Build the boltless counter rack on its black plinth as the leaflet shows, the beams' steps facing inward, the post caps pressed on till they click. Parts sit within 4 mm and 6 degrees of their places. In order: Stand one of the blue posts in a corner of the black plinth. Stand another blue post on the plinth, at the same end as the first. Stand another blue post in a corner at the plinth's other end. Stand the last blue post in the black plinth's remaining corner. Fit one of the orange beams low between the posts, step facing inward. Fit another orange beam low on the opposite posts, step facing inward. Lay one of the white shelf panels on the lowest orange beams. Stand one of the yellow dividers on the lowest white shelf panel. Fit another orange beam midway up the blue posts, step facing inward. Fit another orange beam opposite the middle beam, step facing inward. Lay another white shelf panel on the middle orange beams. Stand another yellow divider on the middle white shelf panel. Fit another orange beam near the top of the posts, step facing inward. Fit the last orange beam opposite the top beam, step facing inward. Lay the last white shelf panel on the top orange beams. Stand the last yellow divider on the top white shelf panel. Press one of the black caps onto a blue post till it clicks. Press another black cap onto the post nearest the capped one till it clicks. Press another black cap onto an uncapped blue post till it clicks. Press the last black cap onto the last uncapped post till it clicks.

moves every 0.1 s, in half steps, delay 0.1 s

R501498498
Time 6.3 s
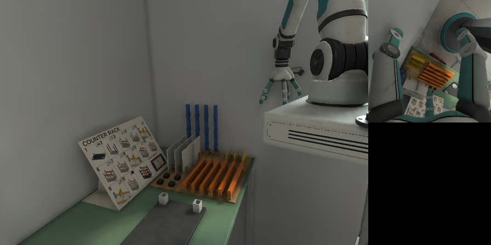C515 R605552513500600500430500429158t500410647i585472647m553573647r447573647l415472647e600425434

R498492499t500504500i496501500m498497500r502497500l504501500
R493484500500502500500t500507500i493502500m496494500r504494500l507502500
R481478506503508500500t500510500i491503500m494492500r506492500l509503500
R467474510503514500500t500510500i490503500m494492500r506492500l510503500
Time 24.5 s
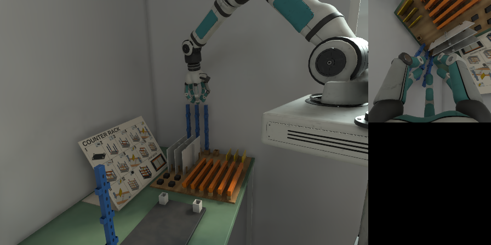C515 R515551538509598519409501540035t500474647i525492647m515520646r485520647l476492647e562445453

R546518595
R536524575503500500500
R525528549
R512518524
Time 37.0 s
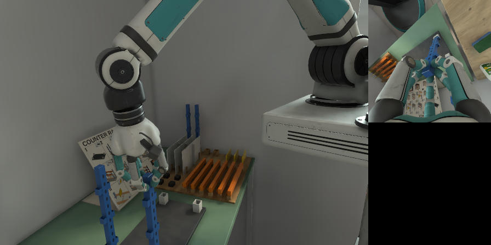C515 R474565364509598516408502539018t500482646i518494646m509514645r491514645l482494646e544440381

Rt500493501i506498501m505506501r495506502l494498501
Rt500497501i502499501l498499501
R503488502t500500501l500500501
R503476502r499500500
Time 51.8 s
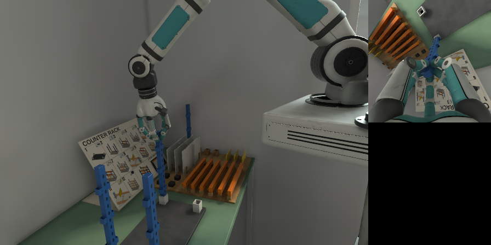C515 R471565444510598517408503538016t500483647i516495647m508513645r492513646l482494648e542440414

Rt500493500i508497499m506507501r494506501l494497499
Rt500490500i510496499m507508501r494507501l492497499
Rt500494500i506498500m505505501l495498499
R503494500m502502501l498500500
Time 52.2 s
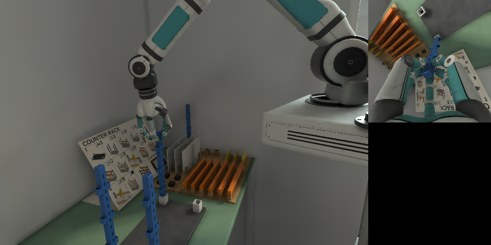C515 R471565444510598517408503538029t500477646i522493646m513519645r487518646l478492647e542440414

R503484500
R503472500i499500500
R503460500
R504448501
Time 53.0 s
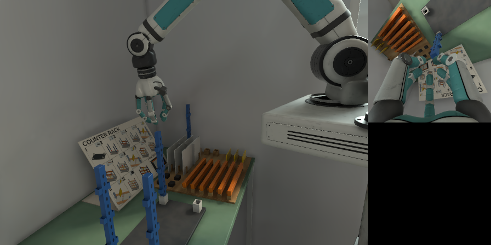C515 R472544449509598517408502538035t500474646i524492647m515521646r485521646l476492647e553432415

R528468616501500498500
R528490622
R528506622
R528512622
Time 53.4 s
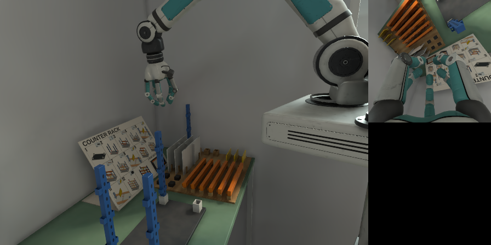C515 R477538471510598517408503538035t500474646i524492647m515521646r485521646l476492647e554433421

R531516621503502502500
R531516621
R530514620
R530514620503500500500
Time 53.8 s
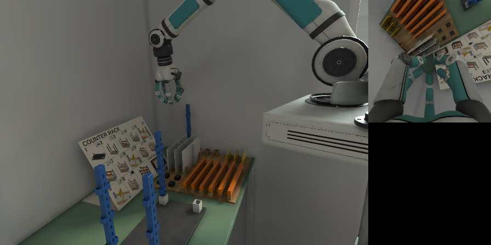C515 R483542498509598518408502539035t500474646i524492647m515521646r485521646l476492647e553438433

R530516620
R528516622504500501500
R528516622
R530516620
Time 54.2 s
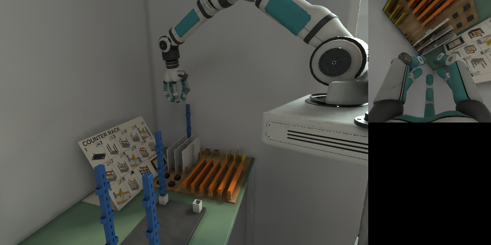C515 R490546529510598519408502539035t500474646i524492647m515521646r485521646l476492647e551451451

R529516617
R528516612503502502500
R525520599
R521520588
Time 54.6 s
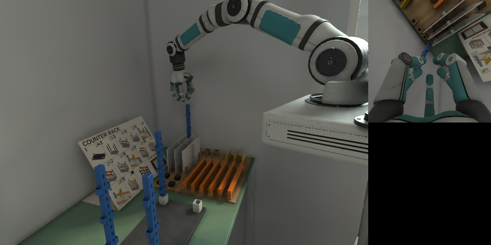C515 R495550552509598519408501540035t500474646i524492647m515521646r485521646l476492647e550464461

R519524572
R513528552
R510522530
hold
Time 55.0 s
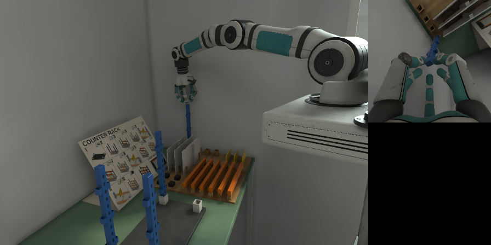C515 R499555568509598520408501540035t500474646i524492647m515521646r485521646l476492647e550484472

hold
hold
hold
hold
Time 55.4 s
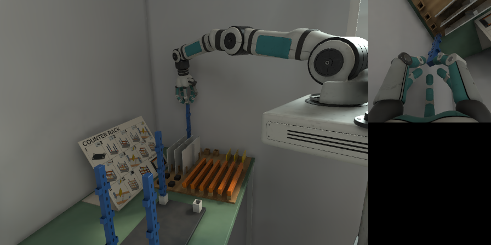C515 R499557570509597520408500540035t500474646i524492647m515521646r485521646l476492647e550487472

hold
hold
R504498495
hold
R502498497
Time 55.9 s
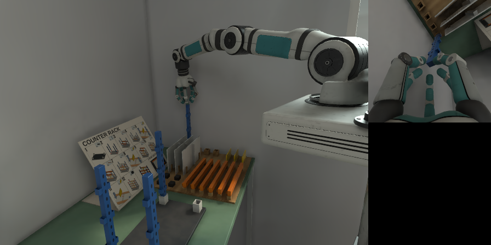C515 R499557569509597520408500540035t500474646i524492647m515521646r485521646l476492647e550487472

hold
R502502497
R502516497
R501530498
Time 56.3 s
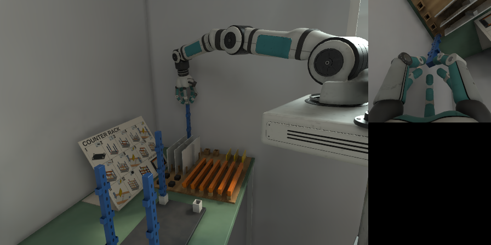C515 R499559569509597520408500540035t500474646i524492647m515521646r485521646l476492647e550487472

R503538500
R504536498502502501500
R504518498
R502502497
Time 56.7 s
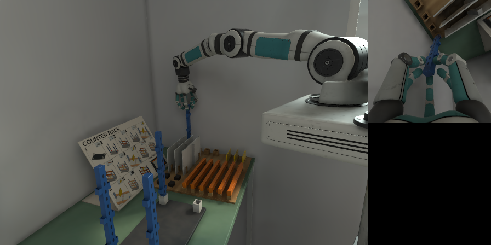C515 R499566570509597521409500541035t500474646i524492647m515521646r485521646l476492647e550489473

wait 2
Rt500502500i498501500m499499500r501499500l502501500
Rt500505500i495502500m497496500r502497500l505501500
hold
Rt500505500i495502500m497496500r502497500l505501500
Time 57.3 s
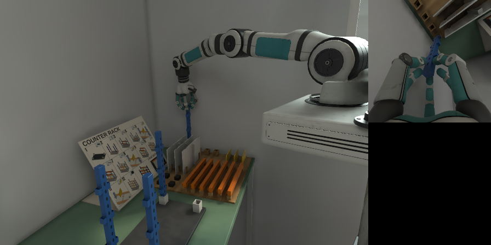C515 R499566570509597521409500541032t500476647i523493647m514520646r486520646l477493647e550489473

Rt500505500i495502500m497496500r502497500l505502500
Rt500505500i495502500m497496500r502497500l505502500
Rt500505500i495502500m497496500r502496500l505502500
Rt500505500i499500499m497496500r502496500l501500499
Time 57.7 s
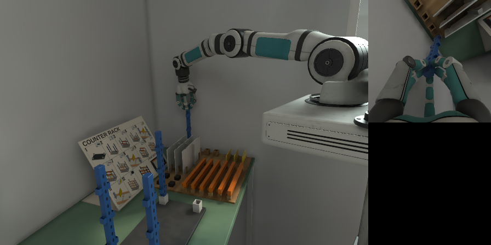C515 R499566570509597521409500541020t500483647i517495647m511515647r488516646l482494647e550489473

Rt500505500m500499500r503496500
Rt500501499i496501498m499497498r501499499l505501498
Rt500508495i485504493m492489493r507491494l515505493
Rt500515490i476507486m487481485r512483487l524508486
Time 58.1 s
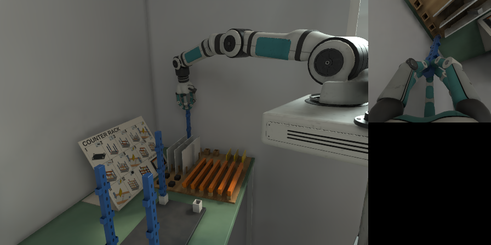C515 R499566570509597521409500541017t500485647i516495647m510514647r490514647l483495647e550489473

Rt500519488i472509482m484477482r514479483l528509481
Rm487478483r511480485l528508481
Ri474508482
Rm489478484r509480486
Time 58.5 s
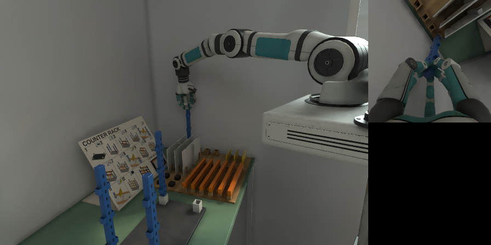C515 R499566570509597521409500541012t500486646i514496646m506512646r493513645l484496647e550489473

Rt500518488l528507481
hold
hold
R504496498i474507482m490478484r508480486
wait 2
R501492498m491477484
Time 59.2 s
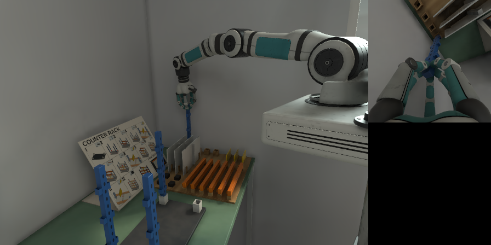C515 R499566570509597521409500541012t500486646i514496646m506512646r493512645l484496647e550489473

R501470498
R502444497m492477484r507479486l529507480
R502420497
R504406495
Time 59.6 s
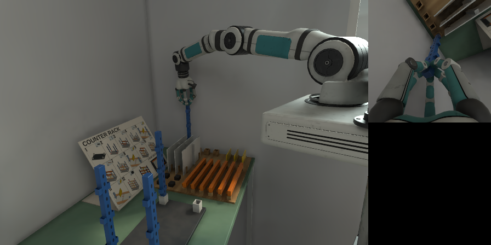C515 R499557570509597521409500541012t500486646i514496646m507512645r493512645l484495647e550487472

R505396486
R508396476t500519488m493477485r506480487
R510416460
R514444448
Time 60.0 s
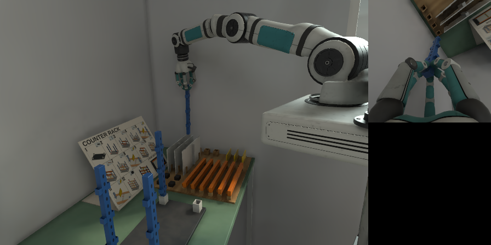C515 R499536567509597521409499541012t500486646i514496646m507512645r493512644l484495647e551476469

R515456444498500499500
R517464435r505480488
R520474420
R523482407m494477486r504480488
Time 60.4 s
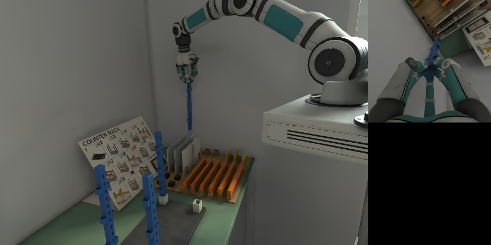C515 R502527553509597521409500541012t500486646i514496646m507512645r493512645l484495647e556456460

R524488395
R526496386
R524502382496500499500
R521506383t500519487i473507481m495477485r503480488
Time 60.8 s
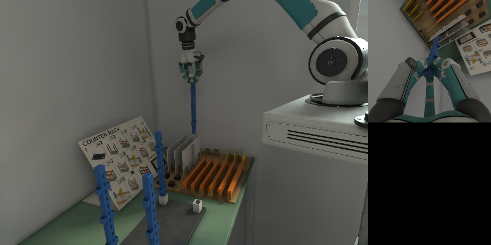C515 R507526529509597521409500540012t500486646i514496646m507512646r492512645l484495647e563437443

R515508384
R512512384
R511514383t500520487m496477486r503480489l528508480
R508518383
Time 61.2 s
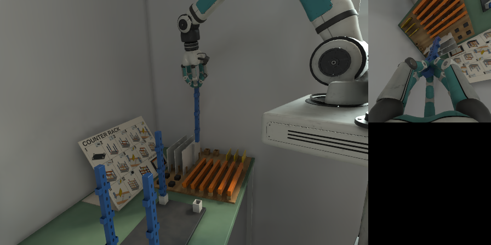C515 R510529503509598520408500540012t500486646i514495646m507511645r492511644l484495647e571427428

R504520385496500499500
R500524387
R496526386
R493528387m497477487r502480489
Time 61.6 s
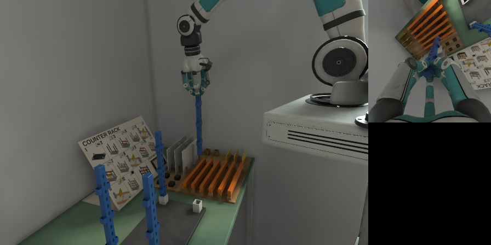C515 R509535474510598519409501540012t500486646i514495646m507511645r492511645l484495647e577422414

R492530388497500500500
R491534393
R490534397
R490534400497500500500m498477487r501480490
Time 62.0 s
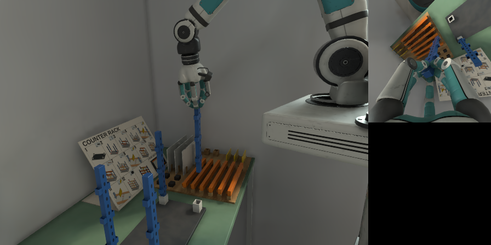C515 R507542453510598518409502540012t500486646i514495646m507511646r492511645l484495647e577421410

R488536406
R490538417
R495538441497498500500
R497534465m499477487r500480490l529508480
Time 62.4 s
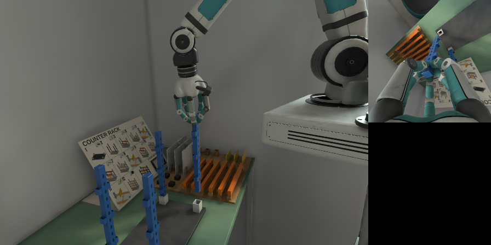C515 R504550433510598518408502540012t500486646i514495647m507511646r492511645l484495647e574422406

R501518486
hold
hold
hold
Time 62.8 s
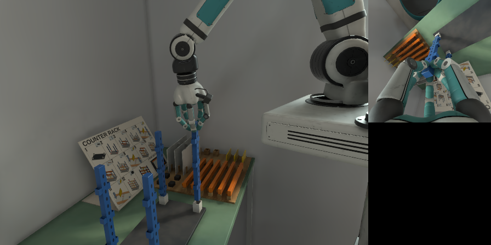C515 R503554430510598517408502540012t500485646i514495647m507511646r492511645l484495647e571423406

hold
hold
R502500501
hold
R502498501
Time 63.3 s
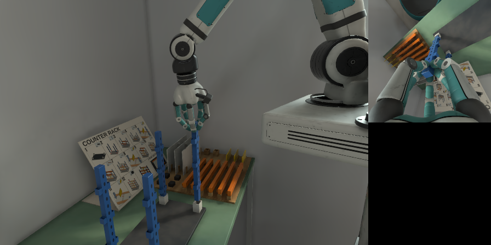C515 R503554430510598517408502539012t500485646i514495647m507511646r492511645l484495647e570423406

hold
hold
Rt500521486r499481490
R503500500
R503506500
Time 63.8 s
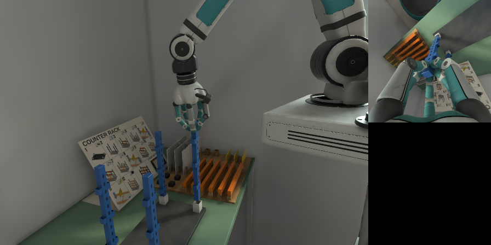C515 R503554430509598517408502540012t500486646i514495647m507511646r492511645l484495647e570423406

R503508500
R503508500500502500500
R503510500m500478488
R503510500
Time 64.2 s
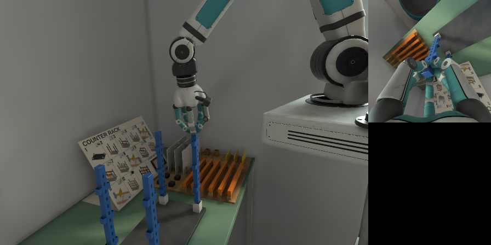C515 R503556430510598517409502540012t500486646i514495647m507511646r492511645l484495647e569423406

R504508501
R503508502
R502508501
R503508500
